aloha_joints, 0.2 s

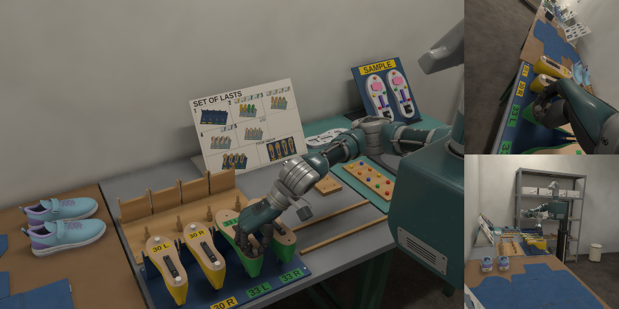R joints 71 4 -89 109 49 -66 41, 358 249 126, 0 2 -100, 40 92 1, 13, tips 15 32 124, 25 60 126, 7 60 125, -10 43 55, -22 42 51. Torso joints 713. Base. Camera -244 702 880, 71 -46 -53, -56 -83 -3
[1.241, 0.074, -1.547, 1.897, 0.848, -1.147, 0.710, 0.13, 0.015, 0.032, 0.124, 0.025, 0.060, 0.126, 0.007, 0.060, 0.125, -0.010, 0.043, 0.055, -0.022, 0.042, 0.051, 0.713, 0.000, 0.000, 0.000]

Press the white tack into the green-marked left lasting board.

[1.241, 0.074, -1.547, 1.897, 0.848, -1.147, 0.710, 0.17, 0.015, 0.031, 0.124, 0.024, 0.063, 0.126, 0.007, 0.061, 0.125, -0.010, 0.041, 0.059, -0.022, 0.041, 0.054, 0.713, 0.000, 0.000, 0.000]
